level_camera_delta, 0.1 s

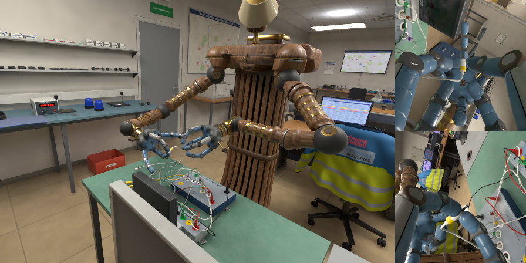R -111 386 869, 83 22 -51, 7 87 48, 4, tips 0 -11 163, 116 0 177, 0 12 163, -116 0 177. L -31 367 894, -86 35 -38, 27 -32 -91, 38, tips 0 29 179, 29 0 179, 0 -28 178, -28 0 178. Base. Camera 661, 2 30 95, 100 -5 0

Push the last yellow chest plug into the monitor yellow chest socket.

R500500500500500500496t500515488i500500500m499475477r500500500 L495498503496502508499t500500499i500500500m500500500r500500500 B500500500
